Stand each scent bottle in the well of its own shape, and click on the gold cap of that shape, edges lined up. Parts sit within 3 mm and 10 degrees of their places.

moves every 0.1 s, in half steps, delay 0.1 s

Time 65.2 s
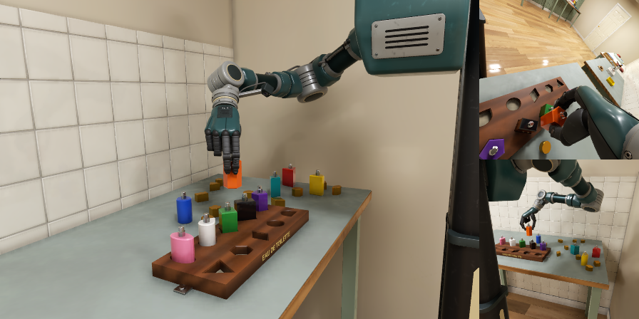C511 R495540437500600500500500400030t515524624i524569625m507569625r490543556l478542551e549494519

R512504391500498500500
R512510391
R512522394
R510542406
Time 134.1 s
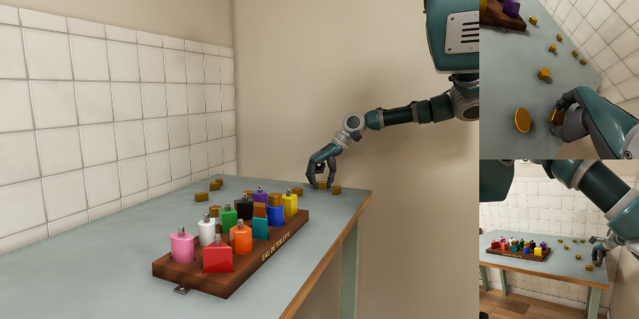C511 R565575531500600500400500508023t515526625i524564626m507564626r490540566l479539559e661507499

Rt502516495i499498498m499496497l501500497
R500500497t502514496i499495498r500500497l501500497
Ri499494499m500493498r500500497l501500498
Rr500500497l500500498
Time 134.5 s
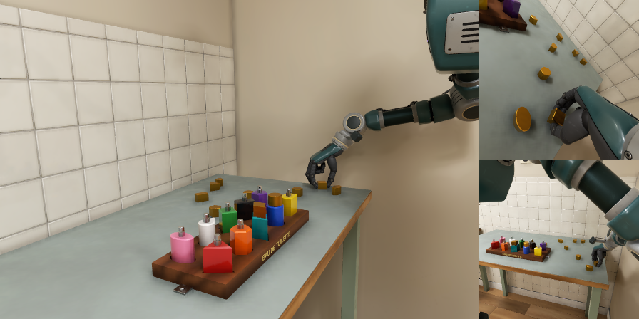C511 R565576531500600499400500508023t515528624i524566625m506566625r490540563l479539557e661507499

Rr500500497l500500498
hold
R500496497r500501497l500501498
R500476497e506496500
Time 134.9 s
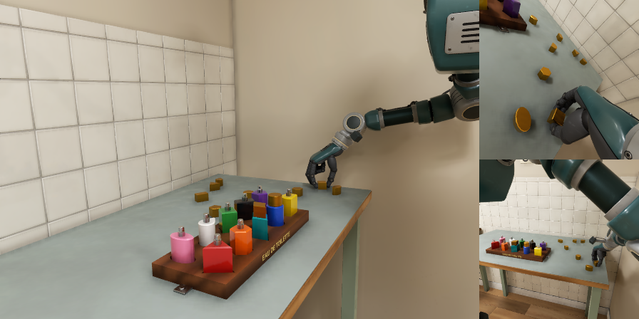C511 R565576531500600499400500508022t515528624i523566625m507565625r490540560l479539554e661507499

R498450496
R491422486502498501500t500512497i499493498r499501498l500501498
R483406474500494500500
R468408454500492500500
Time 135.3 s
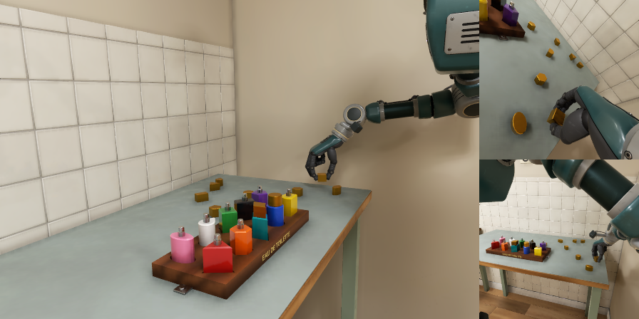C511 R565566530500600500400500507022t515528624i523566625m507565625r490541557l479540552e663505500

R454424437500492500500t501513497r500502499l500501499
R444448422500492500500
R439468415500492500500
R436484410500492500500e446542501
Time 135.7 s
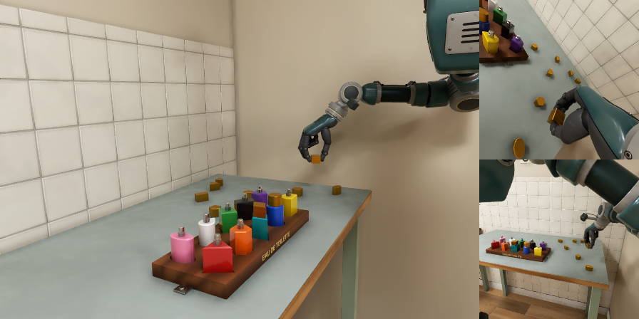C511 R556550518500600500400500502022t515528624i523566625m507565625r490543556l478542551e660502505

R434494408498490499500e437552493
R435498407498490499500e431556488
R435500407500490500500
R435500407499488502500
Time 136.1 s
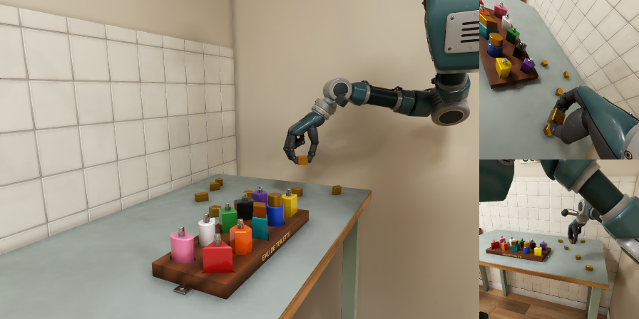C511 R542548499501600500400501495022t515528624i523566625m507565625r490543556l478542550e646512504

R435500407499488502500
R437500408500490500500
R434500408500490500500
R434500408500490500500
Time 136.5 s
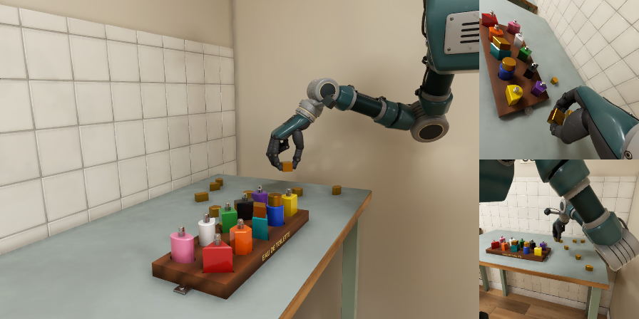C511 R528548480501600500401501487022t515528624i523566625m507565625r490543556l478542550e629523499

R435500407500488500500
R437498408499490502500e419526453
R437498408499490502500e420522449
R437500408500490500500e421514447
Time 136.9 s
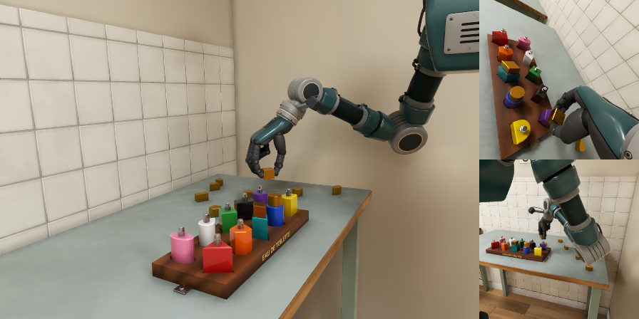C511 R514548461501600500402501479022t515528624i523566625m507565625r490543556l478542550e610529490

R434500408502492501500e423506449
R436502410500494500500e424500453
R440502413499494502500e425486477
R451504428499494502500e434474503
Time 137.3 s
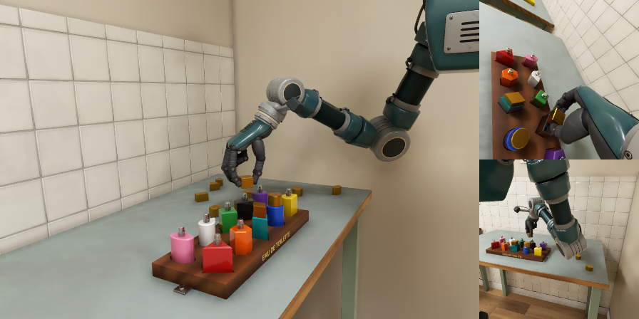C511 R500549442501600500404501473022t515528624i523566625m507565625r490543556l478542550e593531479

R464506447e451478505
R481514470e477492496
R495518488
R503512497
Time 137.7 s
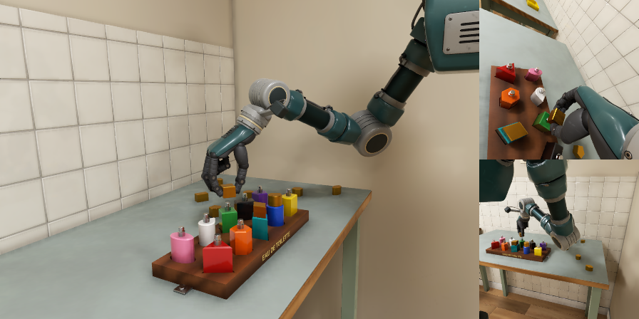C511 R492550430501600500404501470022t515528624i523566625m507565625r490543556l478542550e582527478

hold
hold
hold
R500504500499500502500
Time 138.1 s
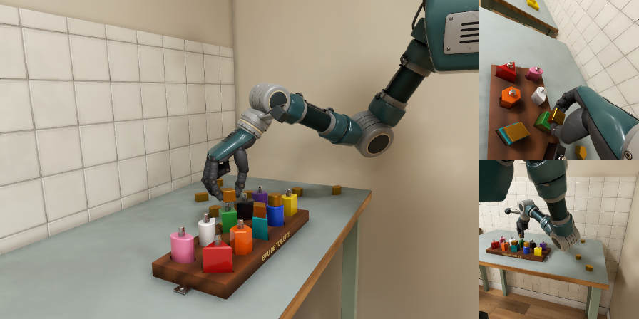C511 R492552430500600499404500471022t515528624i523566625m507565625r490543556l478542550e583528478

R500508500497500503500
R500518500497500503500
R501524498
R500522497
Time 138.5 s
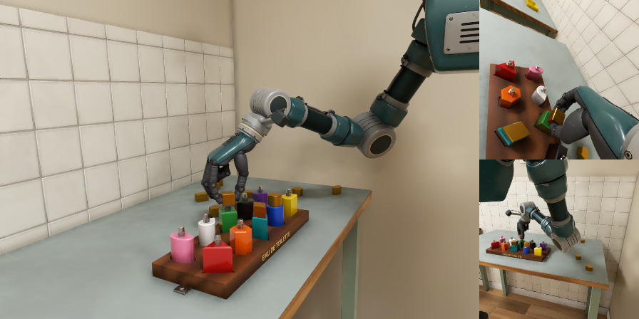C511 R492555430499600498404498471022t515528624i523566625m507565625r490543556l478542550e585528478

R500516497t500510498i500495499m500495499
R501510496t500503500i500498500m500498500
R503506497t500499500i500501500m500501500
R501504498t500499500i500501500
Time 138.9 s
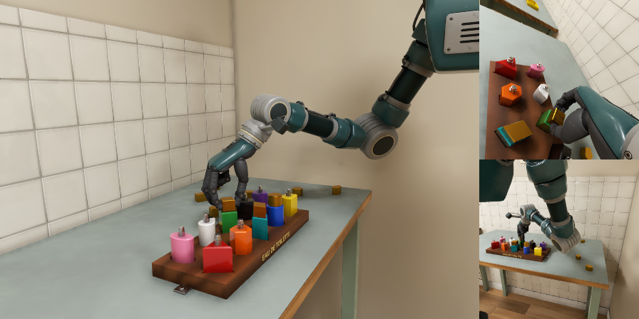C511 R492557430498600497404498471024t515527624i523566625m507566625r490543556l478542550e586529478

R501500498t500498500i500502500m500502500
R501486498t500498500i500503500m500502500
R503474497t500496500i500504500m500504500
R501470496m500504500r500498502l500499502
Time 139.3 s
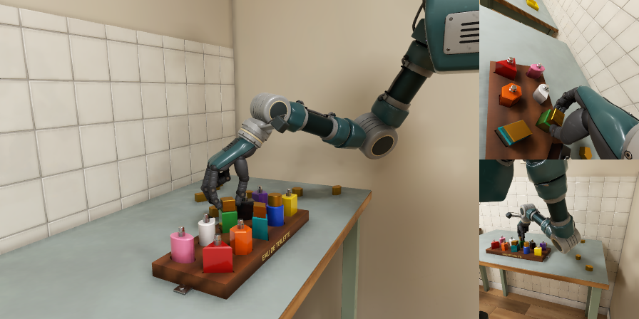C511 R492556430499600498404498471028t515525624i523569625m507568625r490543556l478542550e586529478

R500474497i500502500r500499504l500499503
R500484497r500497505l501498506
Ri500501500r500499506l501499503
Rl500500502
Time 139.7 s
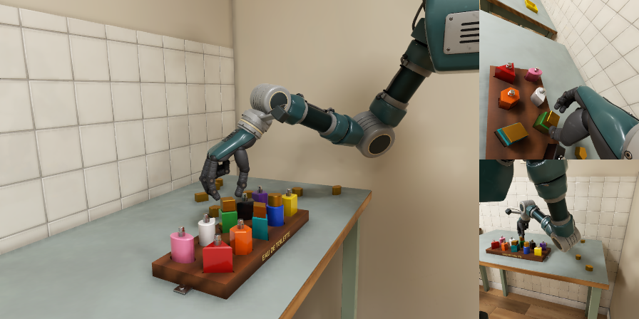C511 R492552430499600498404498470034t515522624i523572625m507572625r490540561l479540556e584528478

Rr500500504l500500502
R498500496r500500502
R490498494501500498500r500500502
R481498491l500500502
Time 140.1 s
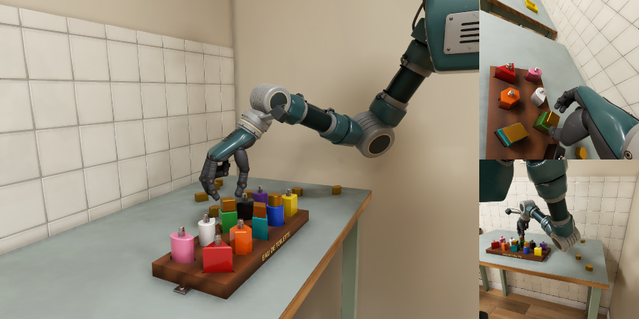C511 R491552430499600498404498471035t515522624i523572625m507572625r490540565l478540557e584528478

R478500489503500500500r500500501
R478500489503500500500
R484502491503500500500l501499501
R490506494
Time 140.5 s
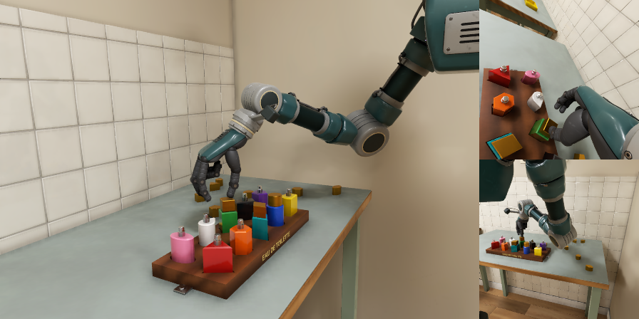C511 R487552429500600499404500471035t515522624i523572625m507572625r490540566l478540559e579527476

R497516497
R500526497
R501534498t501503500
R503542500t502504500
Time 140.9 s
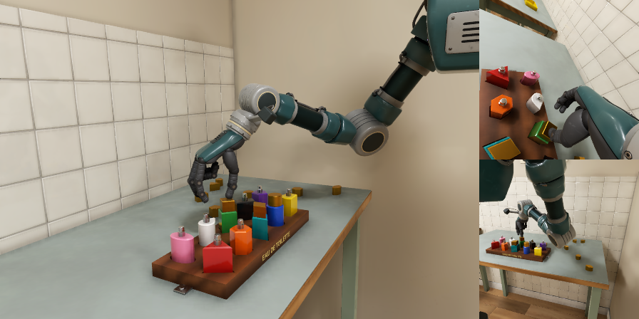C511 R486552428499600499404499470039t513518624i523572625m507572625r490540566l479539560e578526475

R502544501t502505500
Rt503506500
Rt503507501
Rt504508501
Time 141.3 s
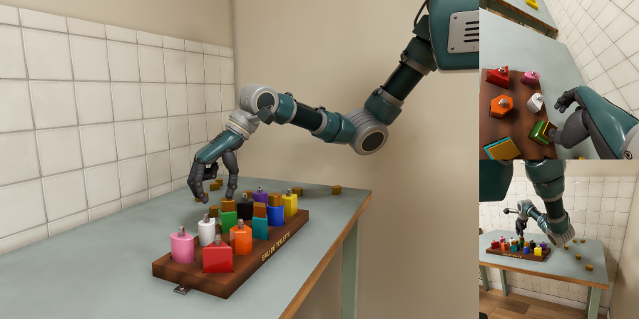C511 R486552428501600500405501470039t513518624i523572625m507572625r490540566l479539560e577526474

R504540501t504509501
R504524501
R503506505t504510500
R497496521499504504500t505509500
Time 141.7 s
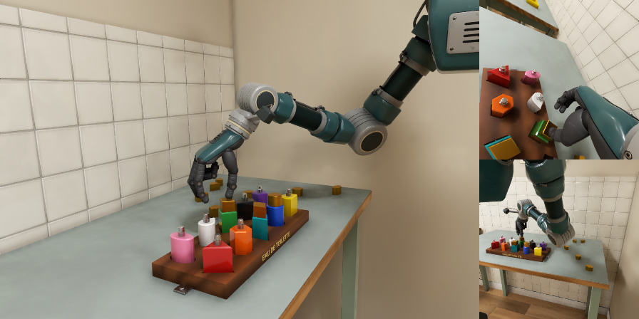C511 R486552428502600500405502470037t514520625i523572625m507572625r490540566l479539560e577526474

R496490541499508504500t503506499i500502500m500502500
R495488573500514503500t500498499m500503500
R495492597499522502500t498493500i500502500
R493500608500528500500t497493500
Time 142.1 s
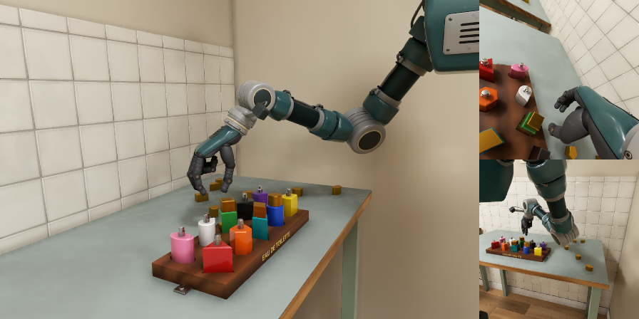C511 R484550440501600500403501478033t518525624i524574625m507574625r490540566l479539560e579525479

R493508608500530500500t498495500
R491524601502528501500
R494544590502526501500
R496560565502522501500
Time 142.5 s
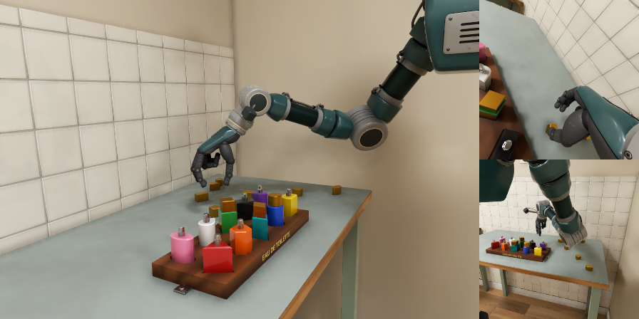C511 R482556465501600500400501501040t515519624i524574625m507575625r490540566l479539560e584524486

R498564538502516501500
R499554513
R499536502
R500516497
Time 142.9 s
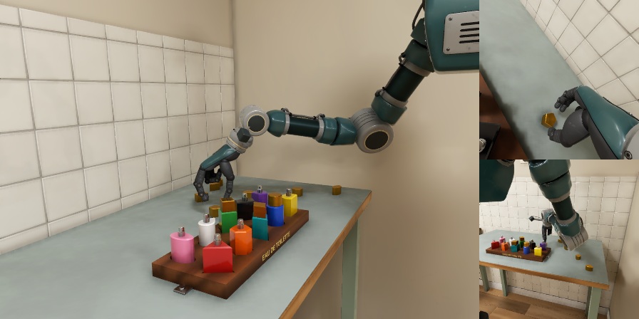C511 R482566470500600500400501508040t515519624i524574625m507575625r490540566l479539560e587526485

hold
hold
hold
R500520497
R500538497t500503500i500497500m499497500
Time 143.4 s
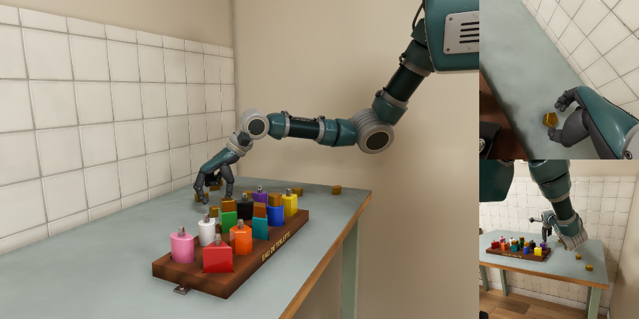C511 R482568470500600500400500508040t515519624i524574625m507575625r490540566l479539560e587527484

R501540498500502500500t500509500i500491500m499491500
R501528498t500512500i500488500m500488500
R501516498t500511500i500487500m500487500
Rt500508500i500497500m500494500
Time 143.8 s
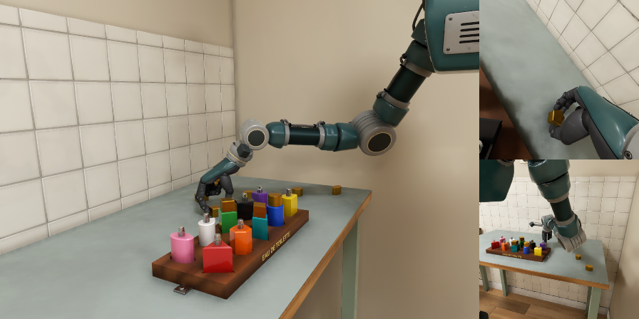C511 R482575470500600500400500509025t515526624i524567626m506567626r490540566l479539560e587528482

Rt500504499i499498499m500498499
Rt501511496i499497498m500497497r500500497l500500498
Rt501515495i499493497m500494496
Rr500500497l501500497
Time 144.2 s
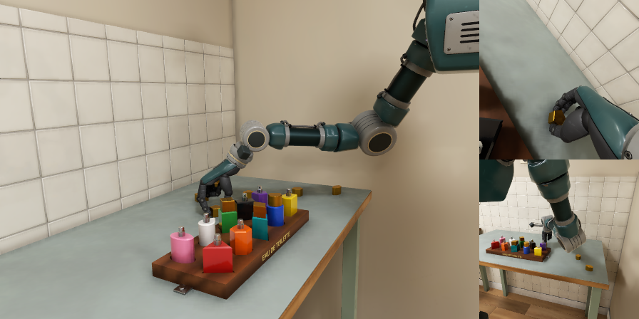C511 R481575470500600500400500509023t515527625i524565626m506565626r490540565l479539559e587528482

Rt501515496i499492498m500492497r500500497l501501497
Rr500500497
Rr500500497l500500498
Rr500500497l500500498
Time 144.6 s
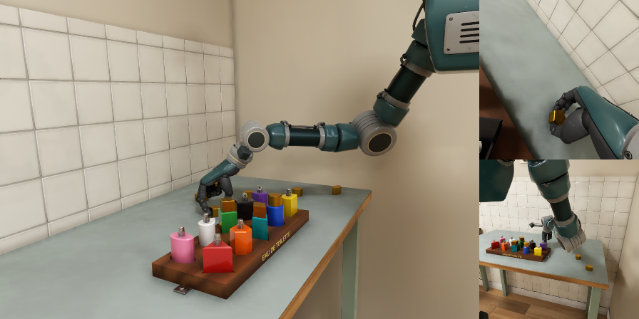C511 R481575470500600500400500509021t515528624i524564625m507565625r490540561l479540555e587528482

R501496498
R503478497r500501498l500501498
R504452495500498500500
R514422493500494500500e503486530
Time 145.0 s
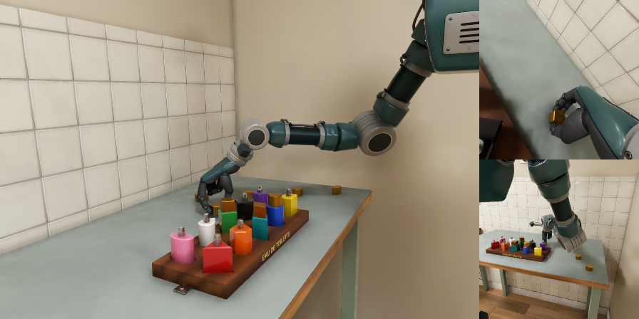C511 R482573470500600500400500509021t515528624i524564625m507565625r491540558l479540553e588528483

R529406491500488500500t502515496r499501498l500501499
R554412483500484500500
R577430479500482500500
R590454475501482498500m499493498r500502499l500501499
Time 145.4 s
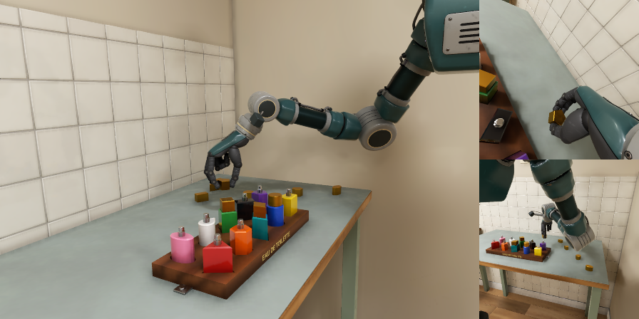C511 R490555468500600500400500500021t515528624i524564625m507564625r490541556l478541552e591525489

R593472475500482497500
R581488477500488497500
R563498483498492499500
R536510489
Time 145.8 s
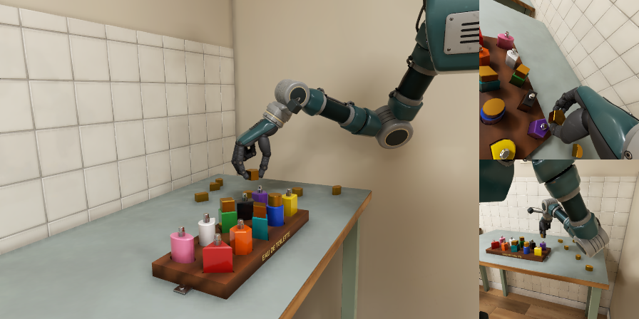C511 R508550464500600500401500489021t516528624i524564625m506564625r490543556l478542551e604525495

R512518495
R501514496
hold
hold
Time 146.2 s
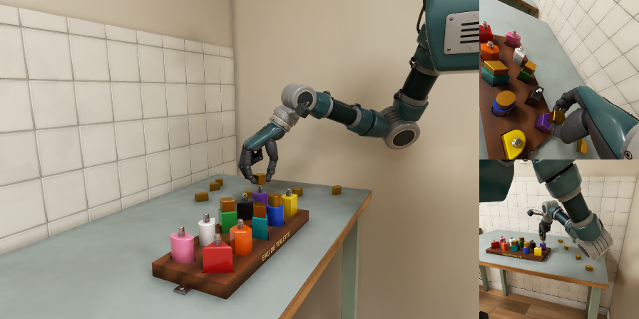C511 R511552464501600499401500488021t516528624i524564625m506564625r490543556l478542551e609526496

hold
R500502497500498497500
R497508497500496497500
R497516497
R500522497500498500500
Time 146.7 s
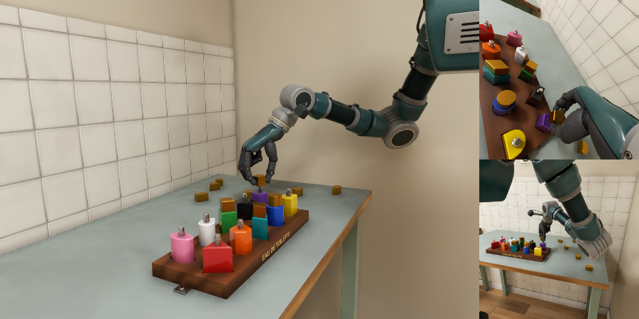C511 R510553464502600499401502486021t516528624i524564625m506564625r490543556l478542551e608525496

R503522497
R503518497t501511497i499494498m500495498
R501512498t500504499i500498499m500498499
Rt500499500i500501500m500501500
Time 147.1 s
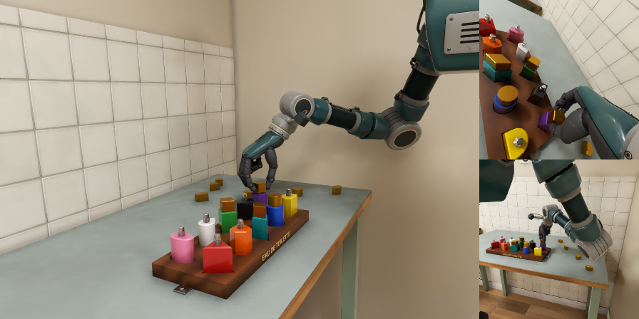C511 R511558464502600499401502486022t515527624i524564625m506564625r490543556l478542551e609526495

Rt500499500i500502500m500502500
R500498497t500499500i500502500m500502500
R501486496t500498500i500503500m500503500
R501474496t500495500i500506500m500506500r500499501l500499501
R500470497t500494500i500506500m500506500r500499502l500500503
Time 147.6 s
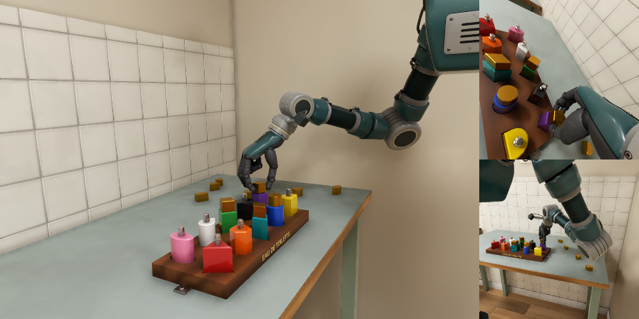C511 R511557464502600499401502486026t515525624i524567625m506567625r490543556l478542551e609526495

R501472498t500497500r500498506l500499504
R500482497r500499504l501498506
Ri499501500r500497504
Rr500498503l500499502
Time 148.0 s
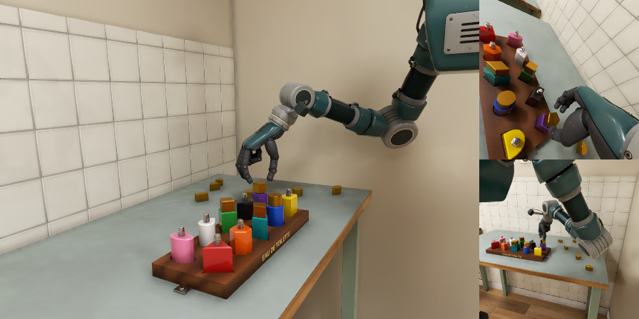C511 R511552464502600499401502486037t515521624i524573625m506573625r490541561l478541555e608525496

Rr500499503l500500502
hold
R491500495r500500502
R481500494502500501500r500501502
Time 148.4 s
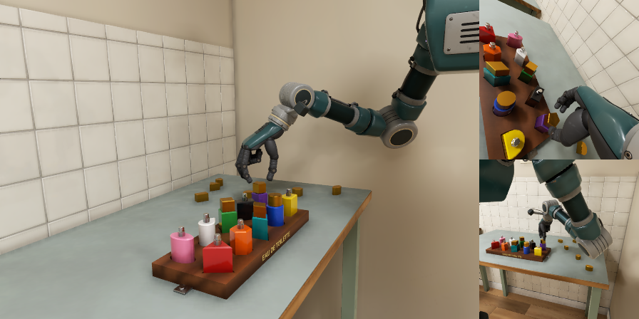C511 R510552463502600499401502486037t515521624i523573625m506573625r490539564l478540559e608525496

R476498495l501499501
R476498495500500503500
R483502496500500503500
R491508495m501500500
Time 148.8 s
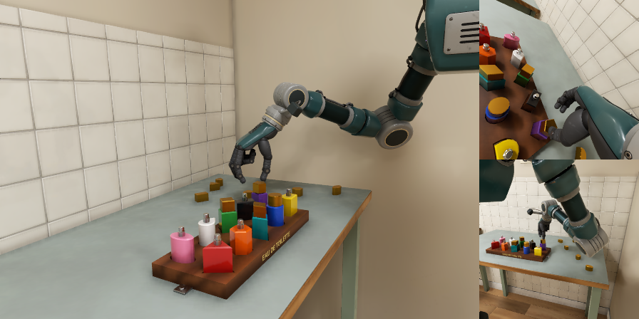C511 R506552463501600500401501486037t515521624i523573625m506573625r490540566l479539560e603525495

R497514497
R500524497
R501534498
R501540498t499502500
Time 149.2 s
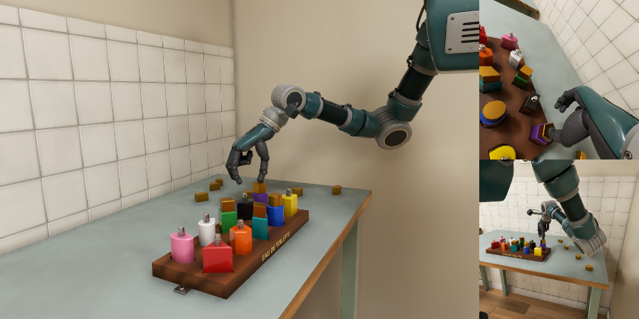C511 R504552463500600500401500486039t516519624i523573625m507573625r490540566l479539560e602525494

R504542498
Rt500504501
hold
hold
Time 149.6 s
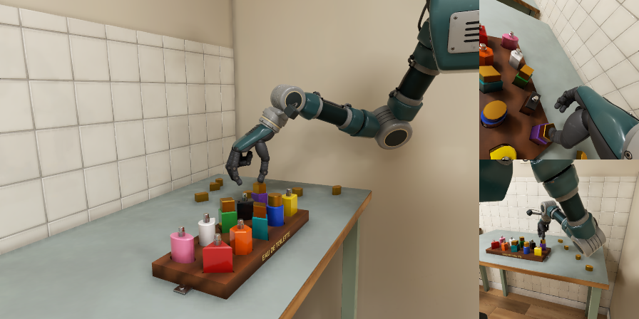C511 R504553462501600500401501486039t514519624i523573625m507573625r490540566l479539560e601525494

R503522500t501504501
R500506503
R488488514499506504500t502503501
R476474527499516504500t501504500i500498500m500498500
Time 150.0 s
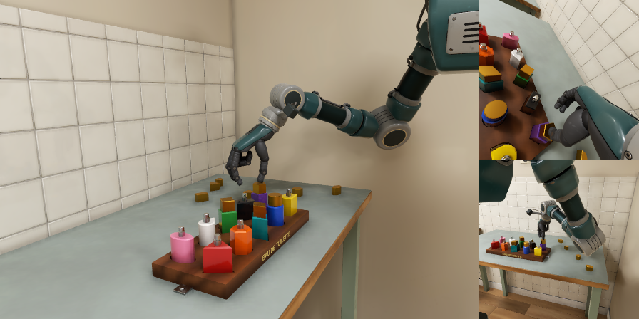C511 R504552463502600500401502486037t515520625i523573625m507573625r490540566l479539560e601525494

R458472545500530503500t500504499
R445480563502544501500t500508498i500495499m499495499r500500498l500501498
R437488572502554501500t499499500i500499500m500499500r499500500l500500499
R438494571502560501500r500500501l500500501
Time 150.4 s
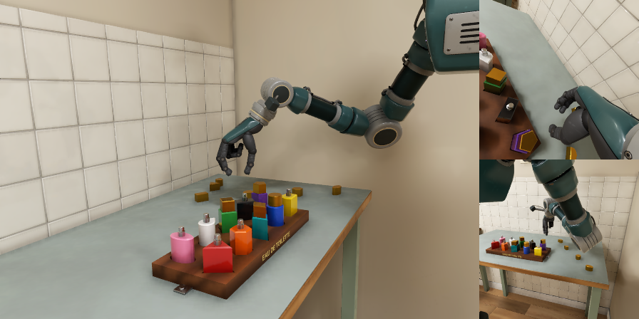C511 R495548472501600499400501506029t516526624i523571625m506570625r490540566l479539559e595524493

R441498568502560501500r500500501l500500501
R442502566502560501500m500501500
R442512566502562501500e435478478
R444522565503562500500e433464492
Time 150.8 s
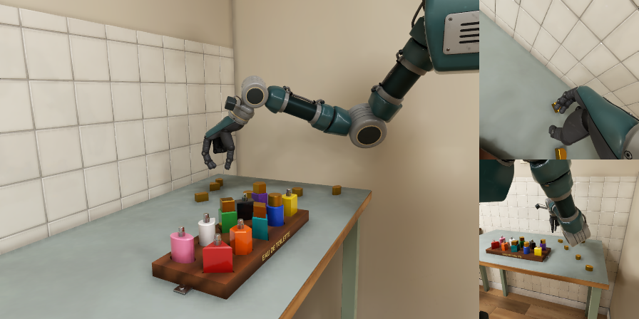C511 R482548488501600499412501548032t515523624i523571625m507570625r490540566l479539560e583523488

R448540560503556500500e435464489
R454554553502550501500e439470476
R470564535502538501500
R483562520502526501500
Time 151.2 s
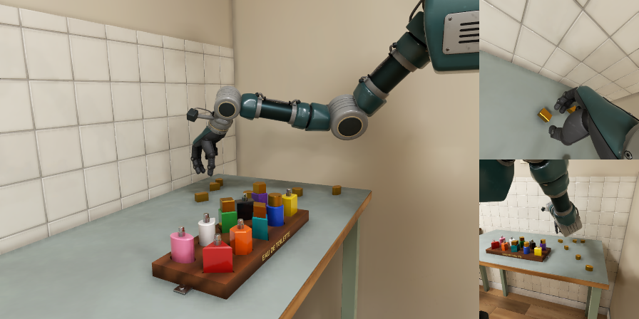C511 R471556501501600499439501579032t515523624i523571625m507571625r490540566l479539560e569516484

R493550508502514501500
R499532502
R501516498
hold
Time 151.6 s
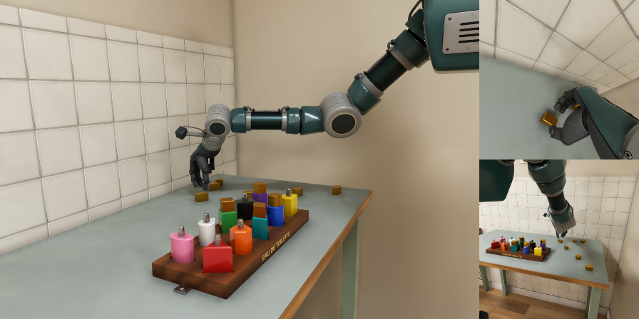C511 R468567504500600499449501586032t515523624i523571625m507571625r490540566l479539560e565515480

R501500496
hold
R501502496
R500518497
R500536497t500504500i500498500m500498500
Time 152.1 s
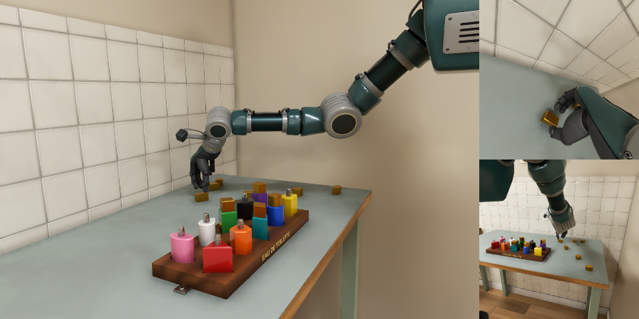C511 R468568504500600500449500586032t515523624i523571625m507571625r490540566l479539560e565515480

R500538497t500509500i500492500m500492500
R500528497t500513500i500489500m500488500
R501514498i500489500m500489500
Rt501504498i500499499m500499499
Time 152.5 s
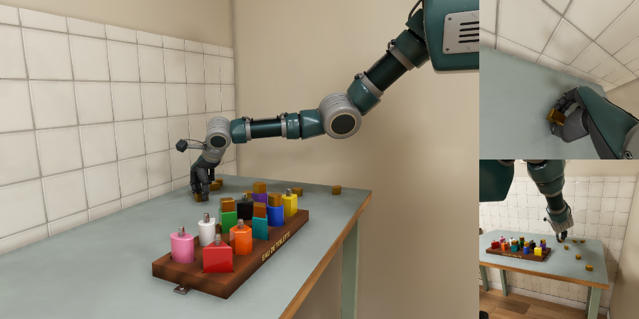C511 R468575504500600499449501586018t515530625i523564625m507564625r490540566l479539560e564515478

Rt501510496i499499498m499499498r500500497l500500498
Rt502516495i499497498m499497497l501500497
Rt501513496m499495498r500500497
Rt501512496i499493498r500500497l501501497
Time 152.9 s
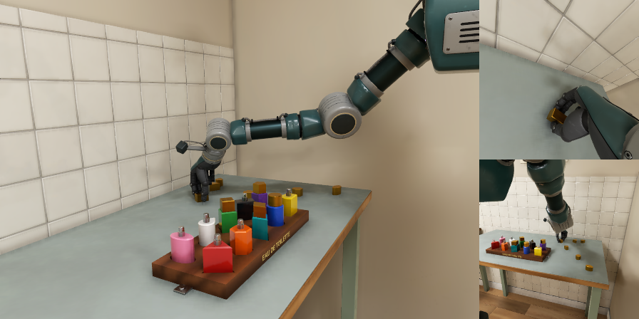C511 R468576504500600500449500586017t515532624i523564625m506564625r490540564l479539558e564515478

Rm500493498r500500497
Rr500500497l500500498
Rm500494498r500500497l500500498
hold
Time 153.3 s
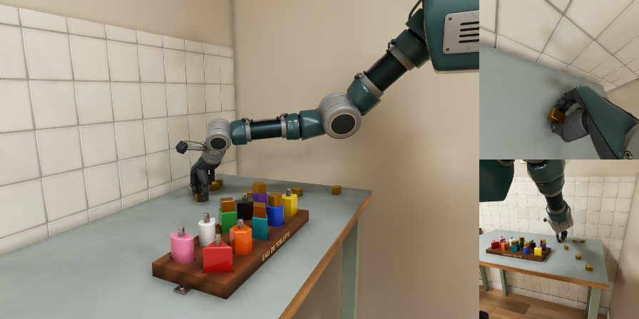C511 R468576504500600500449500586016t515532624i523564625m506563625r490540560l479540555e564515478

R503498497500498500500r500501497l500501498
R504484495500490500500
R505470491500480500500
R513458476502464501500r500501499l500501498
